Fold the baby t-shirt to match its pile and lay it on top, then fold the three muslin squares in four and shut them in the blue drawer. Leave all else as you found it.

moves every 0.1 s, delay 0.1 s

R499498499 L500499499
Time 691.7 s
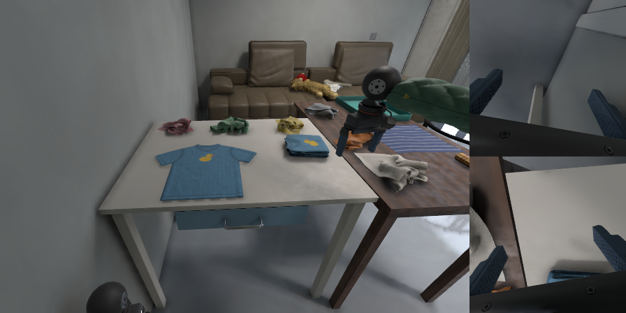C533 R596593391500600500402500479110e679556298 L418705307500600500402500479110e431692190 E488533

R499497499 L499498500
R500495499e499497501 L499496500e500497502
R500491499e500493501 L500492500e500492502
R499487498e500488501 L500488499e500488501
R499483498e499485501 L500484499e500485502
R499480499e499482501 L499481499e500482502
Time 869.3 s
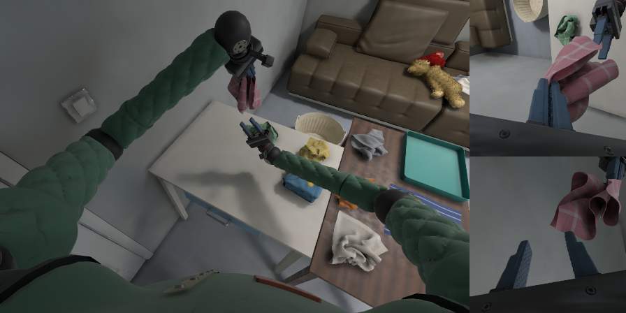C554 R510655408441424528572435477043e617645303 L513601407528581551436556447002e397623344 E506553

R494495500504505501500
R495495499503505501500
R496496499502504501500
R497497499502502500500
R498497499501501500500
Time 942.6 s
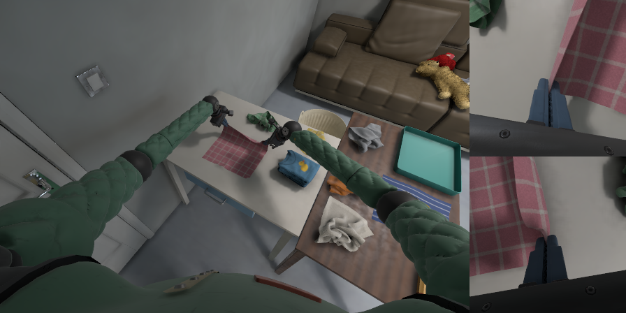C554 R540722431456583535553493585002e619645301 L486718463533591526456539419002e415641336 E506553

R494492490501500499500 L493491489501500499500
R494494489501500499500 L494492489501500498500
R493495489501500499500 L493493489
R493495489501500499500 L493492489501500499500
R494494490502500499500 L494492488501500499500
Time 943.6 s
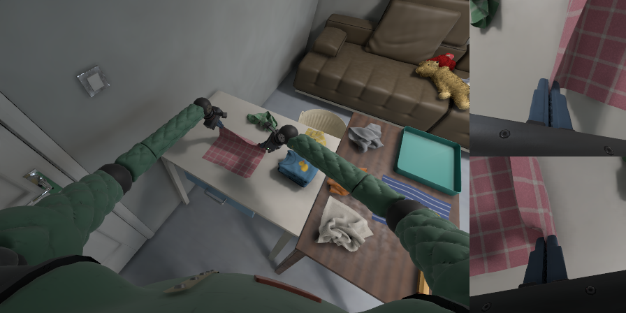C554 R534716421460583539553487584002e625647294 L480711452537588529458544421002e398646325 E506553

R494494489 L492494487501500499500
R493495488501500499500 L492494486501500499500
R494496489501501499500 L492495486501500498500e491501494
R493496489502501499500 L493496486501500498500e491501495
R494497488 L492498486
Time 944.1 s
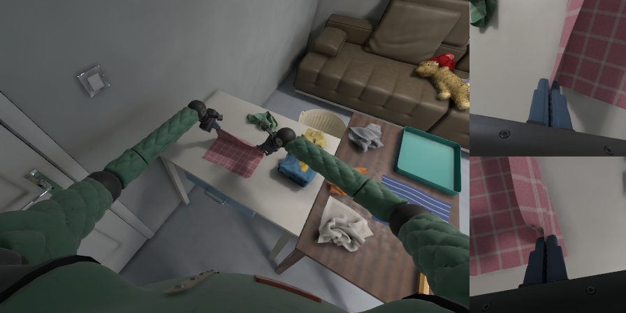C554 R531714417461583541554484583002e626648292 L476708447539587530459546421002e391647320 E506553

R493498488501500499500 L493498486501500499500
R494499488501500499500 L491499486501500499500
R493500487502500499500 L492502485501500498500
R494500488 L492502486502500498500
R493501488501500499500 L492503486
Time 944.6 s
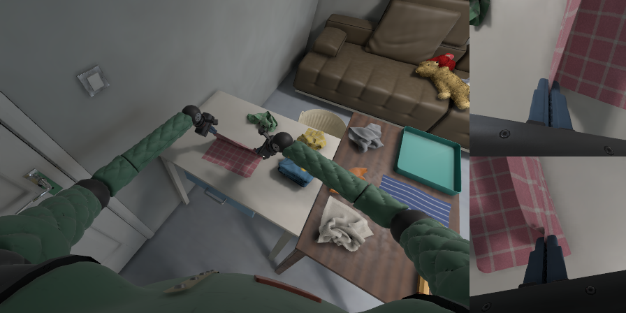C554 R528713410463582544554481582002e627651288 L472709439541585532460548422002e382649312 E506553

R493501488501501499500 L493502486501500499500
R493502488502501499500 L493504486501500499500
R494502488 L492505487501500499500
R494502488501500499500 L493505488501500498500
R494504488501500499500 L494507488
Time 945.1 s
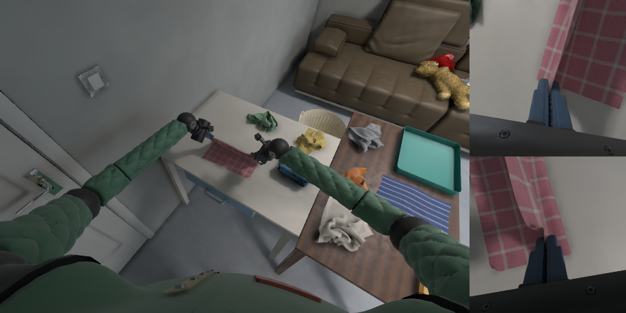C554 R524714405464582546554478581002e626653285 L468711433542584534461551423002e378651307 E506553

R494504489501500499500 L495507488501500499500
R497502493 L497503493
R499499497501500500500 L499500497
R501499499
hold
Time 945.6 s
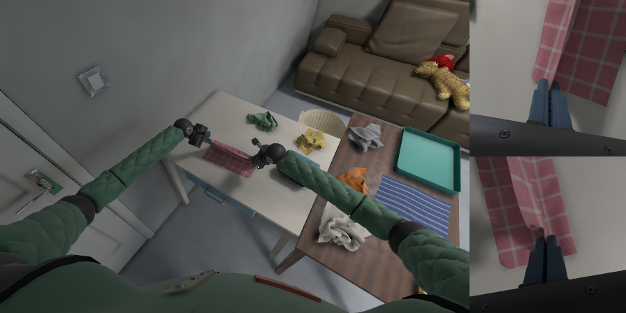C554 R522716401465581547554476581002e625655282 L466714429544583534462552423002e376652303 E506553

hold
hold
hold
R501499498
hold
R501499499
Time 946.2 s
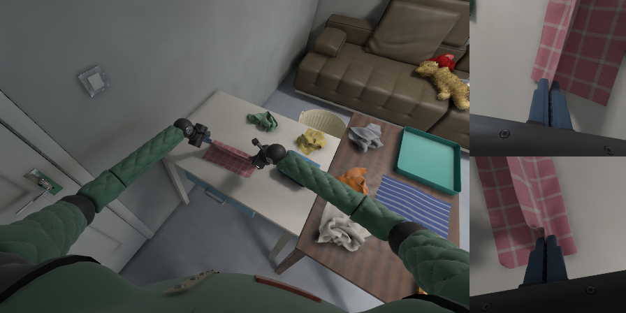C554 R522717401465581547554476581002e625655282 L465714429544583534462552423002e376652303 E506553

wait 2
R498501495 L498502495501499500500
R496504491501501499500 L496506491501499499500
R494506489 L495509489501500499500
R495507489502500499500 L495509489501500499500
R496507490502500499500 L495510490502500499500e499501496
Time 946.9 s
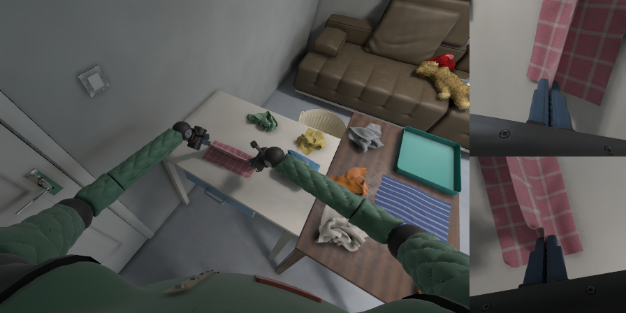C554 R521718399467581548554475580002e624657280 L464717427544582535463553424002e374653300 E506553

R496508491 L496509492
R496508492501501499500 L497509493501500499500
R496509492 L498510493
R497508493 L498509494501500499500
R497507494501500499500 L498508494501500499500
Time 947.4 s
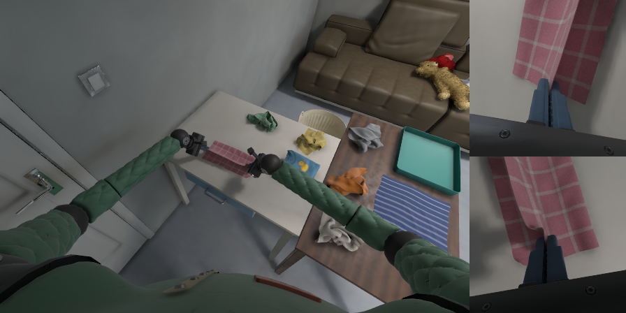C554 R518724394468581550554472579002e622660276 L462724423546581537464555425002e372655295 E506553

R498507494 L498508494501500499500
R498508494 L498508495501500499500
R499507495501500500500 L499508496
R498506496 L500507497501500499500
R499506496501500499500 L500506497
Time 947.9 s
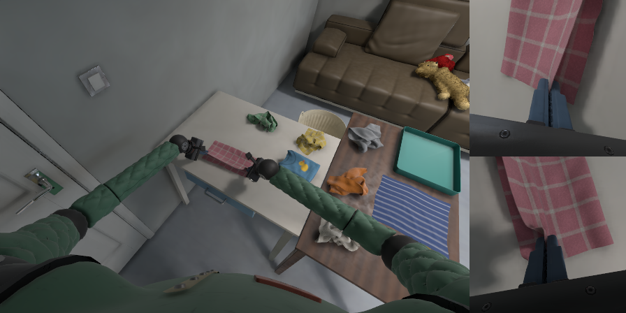C554 R517728392469580551554471579002e620662275 L460728421547580538465556425002e372656293 E506553

R499506496501501499500 L499506497
R500503497
hold
hold
hold
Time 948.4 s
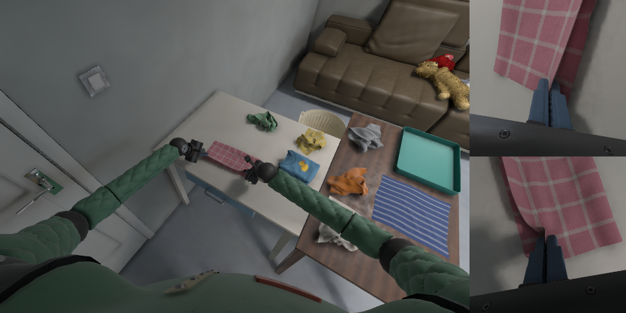C554 R516731391470580552555469578002e619663273 L460731420548579538465557426002e373657292 E506553

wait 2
R500499499500500500506 L501498499500500500510
L501497499500500500507
R501498499500500500512 L501496499500500500512
R501497499
R501496499 L500496498500500500508
R499497497 L499496496
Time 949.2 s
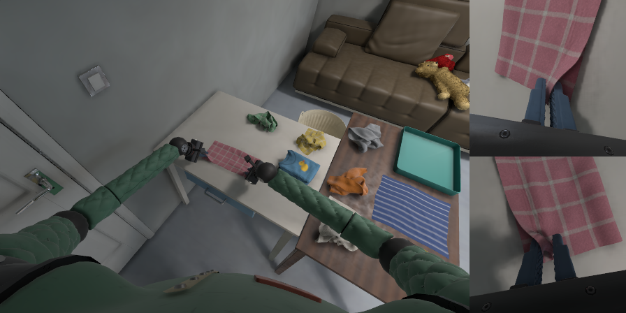C554 R516731391470580552554470578014e619663273 L460731420548579538465557426007e372656292 E506553

R497498494 L498498494
R495498490 L496499491
R494498488500500501503 L494498489
R492498486e498502499 L492498487
R491499485 L492499486
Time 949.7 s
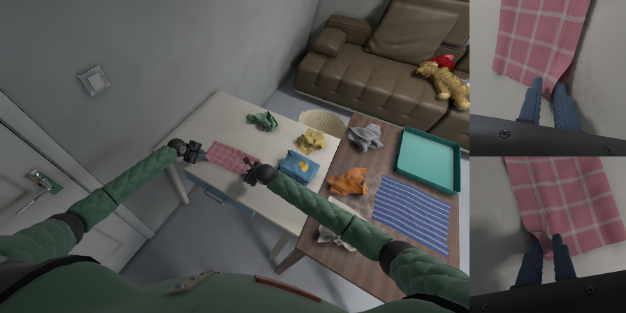C554 R514730387470580552555470578017e619665271 L458730416548579538465557426015e369656288 E506553

R491499485 L492499485
R492498485 L492498484
R494494486e502498502 L491494485
R497489486e514485517 L492489485501500500503
R500485489500499500500e514486514 L491484483
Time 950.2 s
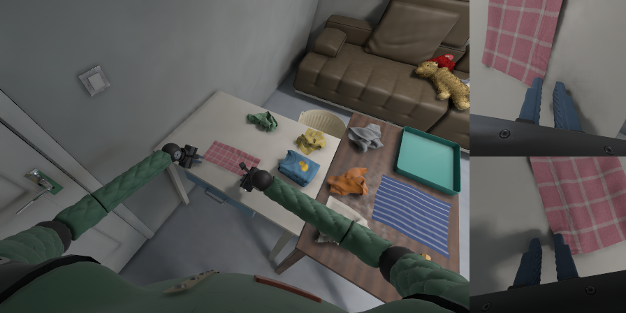C554 R509729380470580552555470578017e621663271 L453729409548579538465557426015e362654282 E506553

R503491494 L491481484
L495486490
hold
hold
R501499499
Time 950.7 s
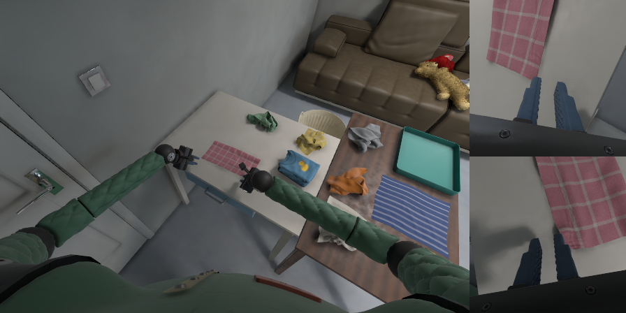C554 R510726378469580552554470579017e623662271 L450723405548579539465558426018e357652279 E506553

hold
L501498498
hold
hold
hold
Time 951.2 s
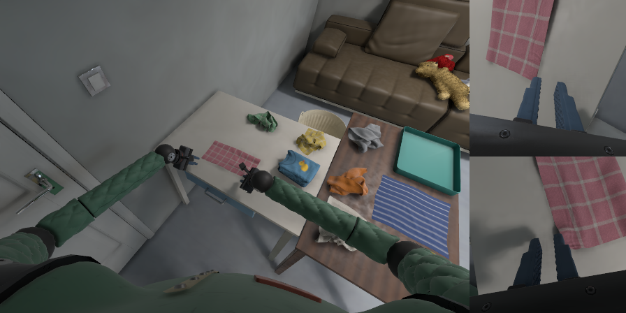C554 R509726378469580551554470579017e623662271 L450724404548579539465558426018e357652279 E506553

R502495502498502500505 L500499492500500500503
R503491504495503501509 L499499484500499501505e495499494
R504485507492505503500 L498500472501499502500e490498486
R506483508490507503509 L498500464502500503505
R507481510489508503500 L499501458502500503500
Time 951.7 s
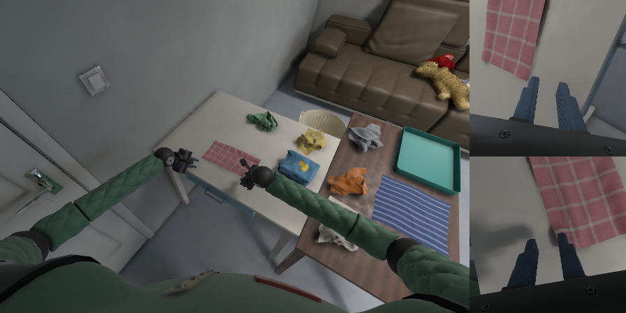C554 R511722380470583546559478578029e623660275 L449724396546579540465557426026e352650271 E506553

R507482511489509503503 L501501456502500503500
R505487510490509503500 L504502462502499503500
R504489511490509503503 L507503467502499504500
R503490512489511502500 L512505474502500504500
R502490514489512502503 L516507478502500504500
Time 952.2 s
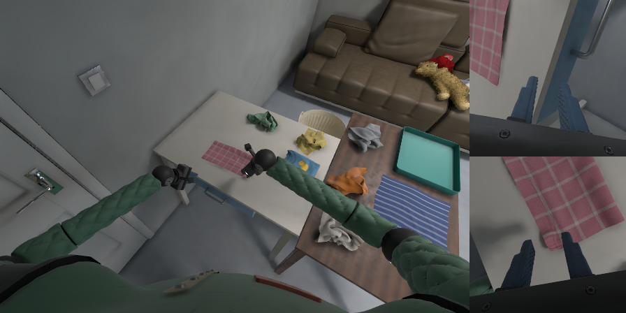C554 R514715387472590534572496569035e620659282 L451726377541581543462558428026e351653257 E506553

R500490515489513502500 L519512479502499504500
R500491515489514502500 L522516477502499504500e520517487
R498490515489515502500 L522518478502500504500e521517488
R498491515489515501505 L521520480502500504500e523518487
R497491517489515501500 L520521481502499503500e524519488
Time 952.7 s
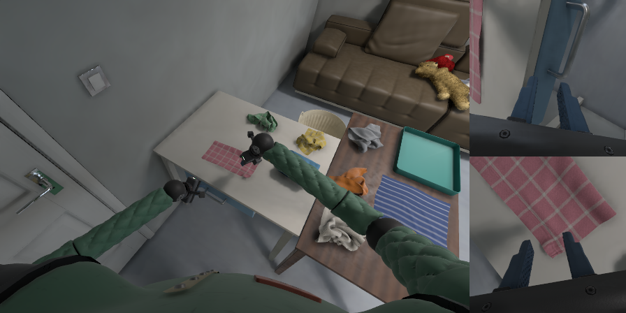C554 R513711395476595521587512547043e610660290 L461734366535582546458558430026e360662248 E506553

R497491517489515500500 L518520484502499503500
R496492516490515500500 L513519488501500503500
R496492515491515499504 L509517493
R497493515491514499500 L505516498
R496493514491513499500 L505515502
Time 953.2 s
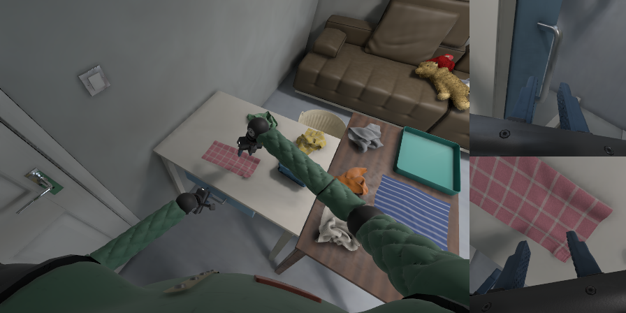C554 R511707404480598509597518518047e598658300 L468745360531582548456557431026e369668243 E506553

R497494513493512499500 L504514506
R497494511494511499500 L506513508
R497495508495509499500 L507512509e512506514
R499495507496507499503 L507510508e511505514
R499497505497505499500 L505508506e509504512
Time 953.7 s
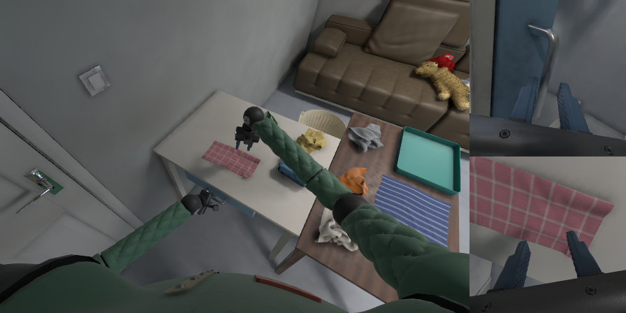C554 R509705410482598501598518498047e591656305 L470752363531582548456557431026e373670246 E506553

R499497503498504499500 L504505504e508503510
L503501502e505502507
Le503501505
hold
hold
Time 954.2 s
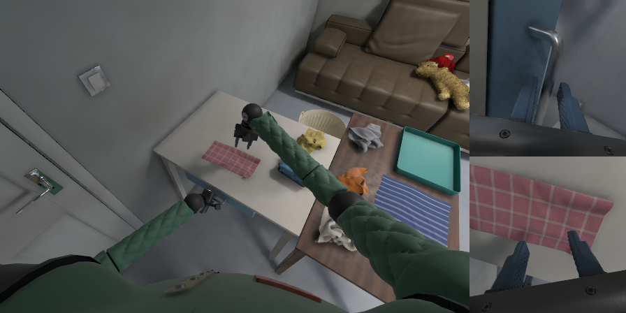C554 R508704412483599498598516492050e588656308 L472755365531582548456557431026e376671248 E506553

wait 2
L501498500500500500487
L501498501500500500473
hold
L501498499
hold
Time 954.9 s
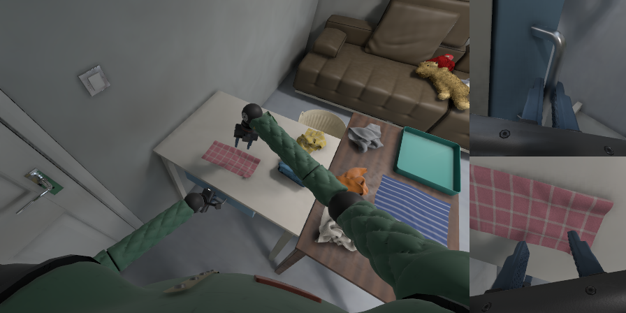C554 R508704412483599498598516492050e588656307 L472755366531582548456557430012e376671248 E506553

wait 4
L500499497
L499499496
L497499493
L495499490
L494499487
L493499486500500501500
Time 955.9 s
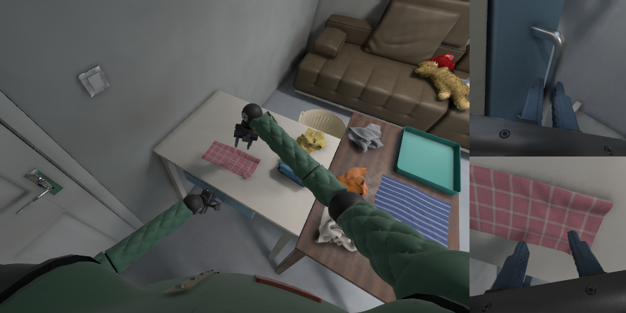C554 R508704412483599498598516492050e588656307 L470755364531582548457557431012e375671246 E506553

L492499484
L490499482e490495495
L488499478498500502500
L485499474
L483499470497500503500
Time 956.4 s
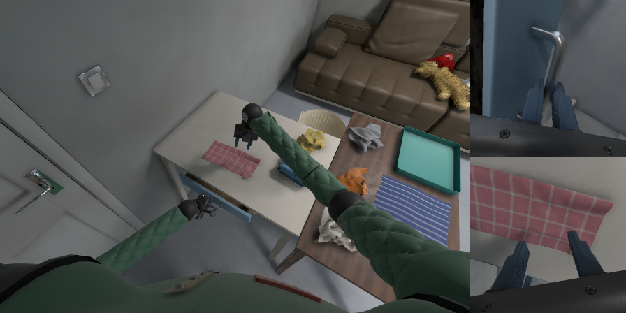C554 R508704412483599498598516492050e588656307 L465755355530583547456556430012e369668240 E506553

L480499467496500503500
L480499465496501503500e480486488
L479499464496501503500e479485489
L479499465495501503500e480485489
L480499466495500503500e482486489
